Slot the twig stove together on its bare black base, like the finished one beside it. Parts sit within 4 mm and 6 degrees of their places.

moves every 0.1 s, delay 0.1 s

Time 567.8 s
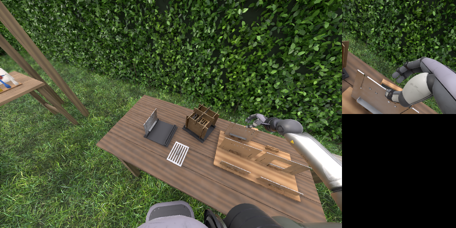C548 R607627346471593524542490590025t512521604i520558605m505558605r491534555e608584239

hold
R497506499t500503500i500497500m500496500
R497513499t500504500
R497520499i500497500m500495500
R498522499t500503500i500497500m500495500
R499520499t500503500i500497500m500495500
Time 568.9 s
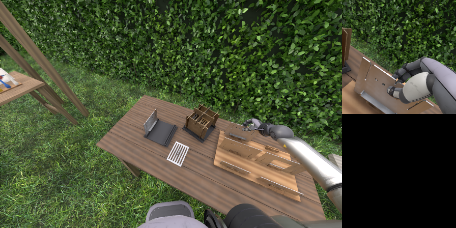C548 R606637346471593524542490590008t513528604i520550605m505546605r491534555e608583241

Rt500503501i500496501
Ri500496501
Rt500498500i500494500
Rt500505498i499498498m500497498
Rt501510496i499497497m499495497r500500499
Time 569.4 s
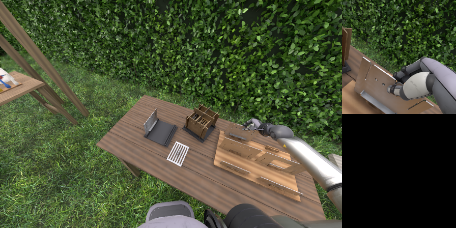C548 R606637346472593524542490590002t513530605i520545606m505542606r491534555e608583241

Rt501514495i499497497m499493496r500500498
Ri499497499m499494497r500500498
Rt501512496r500500498
R499496500t501511496r500500498
R499487500r500500498
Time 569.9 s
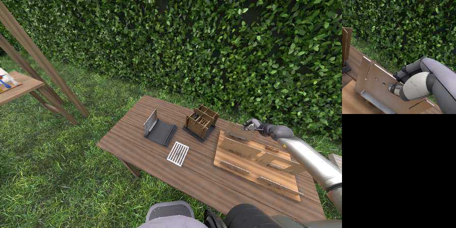C548 R606637346471593524542490590000t513532604i519543604m505542605r491534552e608583241

R498476499t500509497i500498499r500500498
R497465498t500507498m500494497r500501498
R492455492501501500500t500508497m500493496r500501498
R485449483t501510497i499497499r500501498
R478444480500503499500t501511496r500501498
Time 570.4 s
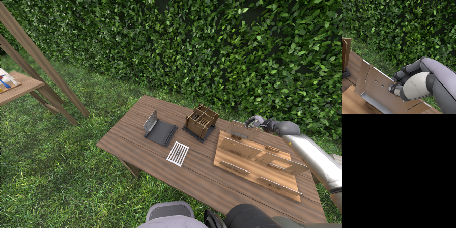C548 R605628345471593524542490590000t512532604i520543604m505542605r491535549e607585238

R473443483500507499500t501509497i499497499
R467444491500512499500t501508497m500497498
R461445498501517500500
R455449502501520499500
R449454504501522499500
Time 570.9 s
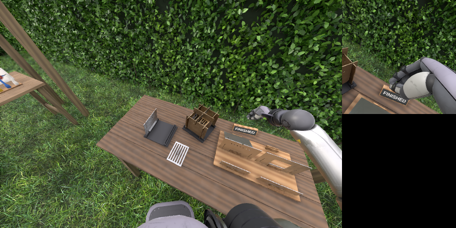C548 R594604339475593528553489584000t513536603i519543605m505539604r491536547e607586236

R443460505501523499500
R439466506502523500500t499500500i500501500m500500501r500501499
R436473507502523499500t500499500r500500501
R433479507501523499500r500499502
R431485507501523499500i500499500m500499499r500499503
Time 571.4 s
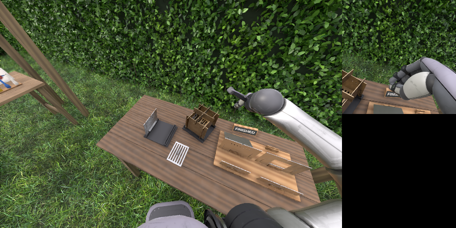C548 R571588342487592536577487563000t513535603i520544605m505540605r491537547e606570255

R430492508501523500500r500499503
R429498508502523500500e440449564
R429504508502523499500e428449557
R430510507501523499500e419452548
R432515507501523499500e411460539
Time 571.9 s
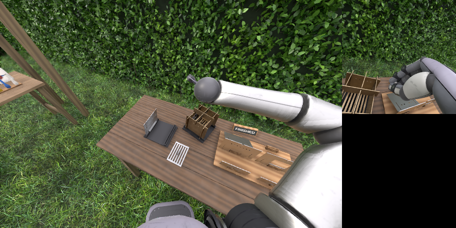C548 R543585346500592539593485533000t514534603i520544605m505540604r491535550e586547283

R435522506502523499500e407470530
R437528506502523499500e405483524
R441536506502522499500e406495518
R445542506502522499500e408508513
R452549505502522499500e415521510
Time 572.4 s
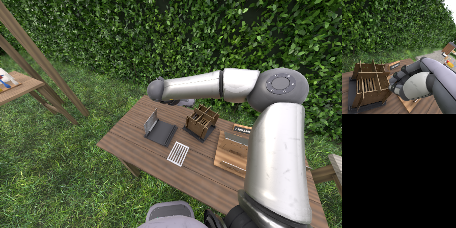C548 R517595349516591538599483499000t514534603i520543605m505540604r491535550e547535297

R459554504502522500500e428537511
R467558503502519500500
R476560502501515500500
R485556501501511500500
R492546500
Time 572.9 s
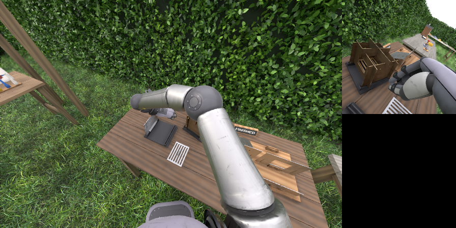C548 R501618351528590533594482469000t514534603i520543605m505540604r491535550e518551302

R497532499
hold
R500506499
hold
hold
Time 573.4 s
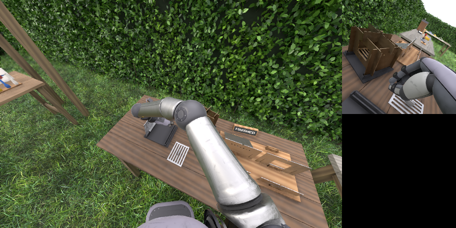C548 R499632351529590532592483464000t514534603i520543605m505540604r491535550e514562304

hold
hold
hold
R501499498
hold
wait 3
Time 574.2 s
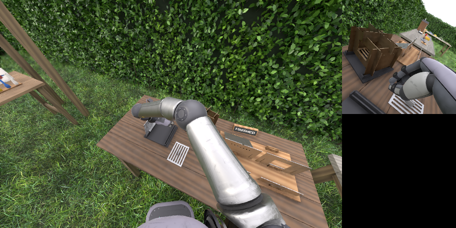C548 R499632351529590532592483465000t514534603i520543605m505540604r491535550e514561304

R504490499
R510480498499498500500
R526473495497494500500
R542472491495489499500
R555477488493484499500
R562483486492481499500
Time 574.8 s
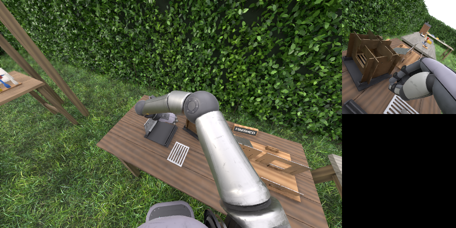C548 R506624350528591531594481471000t514534603i520543605m505540604r491535550e522552304

R565490486491479499500
R566494486490478498500
R566498486490477498500
R566501485490477498500
R566503485490478498500
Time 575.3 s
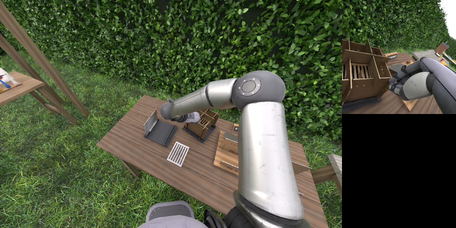C548 R533620345520594527598478503000t514534603i520543605m505540604r491535550e547537298

R566505485490478498500
R565506486490478499500
R564508487490478499500
R564509487491478499500
R564510487491478498500
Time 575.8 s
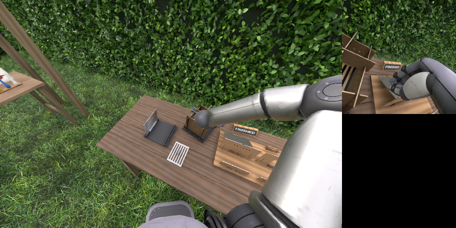C548 R562622339514597519590480538000t514534603i520543605m505540604r491535550e573532284

R563512487491477498500
R562514486490477498500
R562515487490477498500e512493470
R563516487491478498500e496487486
R563518488491478498500e491489498
